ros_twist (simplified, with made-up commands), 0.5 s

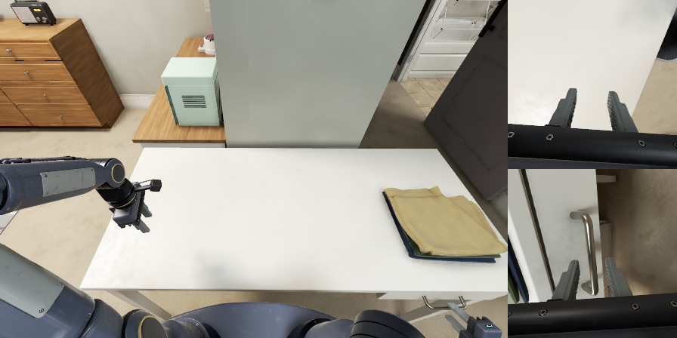R 191 -619 735, 79 0 -62, -62 1 -79, 34. L 384 317 961, 1 -8 -100, -99 -16 0, 40. Base. Head 0 49. Camera 49 -1 1577, 66 0 -75, 0 -100 0

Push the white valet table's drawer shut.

right_twist: {linear: {x: -0.097, y: 0.028, z: 0.110}, angular: {x: -0.01, y: 0.17, z: 0.03}}
right_gripper: {position: 0.052}
left_twist: {linear: {x: 0.000, y: 0.000, z: 0.000}, angular: {x: 0.00, y: 0.00, z: 0.00}}
left_gripper: {position: 0.040}
cmd_vel: {linear: {x: 0.000, y: 0.000}, angular: {z: 0.000}}
head: {pan: 0.00, tilt: 0.00}
